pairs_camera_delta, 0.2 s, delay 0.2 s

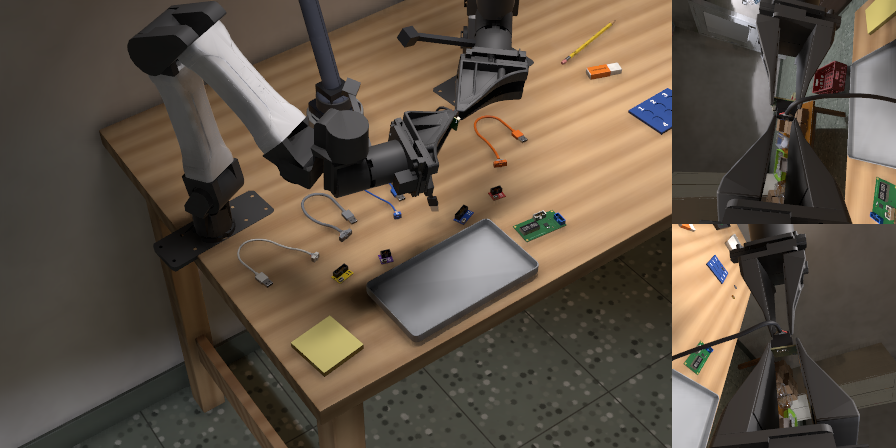R 157 -149 1615, 93 -27 25, 6 -56 -82, 24. L 181 -167 1630, -10 84 -54, -4 54 84, 16. Camera 1292, -5 -70 -71

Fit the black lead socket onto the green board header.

R: position x=+1 y=+2 z=+1 rotation rx=+0.3 ry=+0.3 rz=+0.1 grip=-4 | L: position x=-1 y=+3 z=+0 rotation rx=-0.1 ry=-0.5 rz=+0.5 grip=-4
